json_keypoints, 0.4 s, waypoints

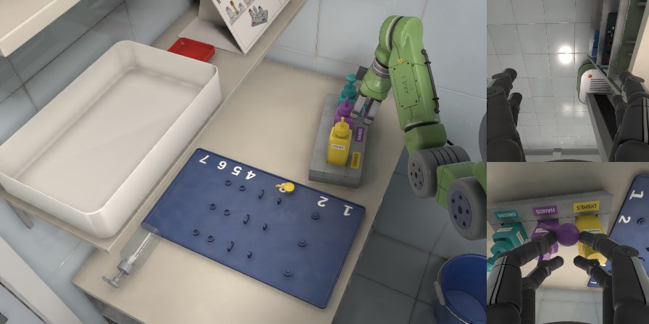R 403 -537 1035, 21 2 -98, -18 98 -1, 26, tips 19 -21 146, 18 21 147, -18 15 145, -18 -14 145. L 468 359 1043, 0 0 -100, 0 -100 0, 126, tips 18 74 147, 18 -74 147, -18 -74 147, -18 74 147. Base. Camera 189 321 1873, 37 -52 -77, -86 -51 -7
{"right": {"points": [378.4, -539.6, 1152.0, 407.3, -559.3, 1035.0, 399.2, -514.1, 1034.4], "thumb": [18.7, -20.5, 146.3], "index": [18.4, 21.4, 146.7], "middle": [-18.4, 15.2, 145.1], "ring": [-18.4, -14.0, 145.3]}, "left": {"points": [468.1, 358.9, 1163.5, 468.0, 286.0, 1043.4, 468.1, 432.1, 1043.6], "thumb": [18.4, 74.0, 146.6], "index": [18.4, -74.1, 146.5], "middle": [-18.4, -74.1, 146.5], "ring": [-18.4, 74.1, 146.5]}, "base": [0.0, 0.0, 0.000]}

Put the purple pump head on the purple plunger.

{"right": {"points": [428.0, -560.6, 1168.1, 429.3, -579.4, 1048.5, 436.6, -548.9, 1047.9], "thumb": [18.7, -17.0, 145.5], "index": [18.4, 16.0, 145.4], "middle": [-18.4, 15.8, 145.2], "ring": [-18.4, -14.5, 145.4]}, "left": {"points": [467.9, 359.1, 1163.5, 467.8, 286.2, 1043.4, 467.9, 432.3, 1043.5]}, "base": [0.0, 0.1, 0.000]}
